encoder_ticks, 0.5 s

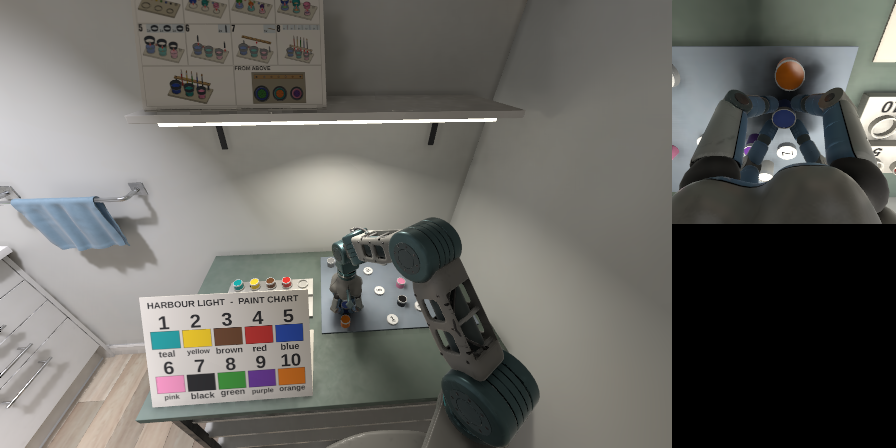R joints 39 -71 38 97 0 46 -15, 542 119 838, 0 -1 -100, 67 74 -1, 29, tips 0 -23 158, 26 0 157, 0 25 158, -25 0 158. Torso joints 578. Base. Camera 28 162 1566, 81 -1 -59, -2 -100 0
2491,1235,2478,3150,2052,2567,1872,29,0,-23,158,26,0,157,0,25,158,-25,0,158,578,0,0,2048

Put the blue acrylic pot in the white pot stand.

2479,1245,2449,3138,2052,2608,1873,12,0,-15,155,16,0,154,0,13,153,-13,0,154,578,0,0,2048
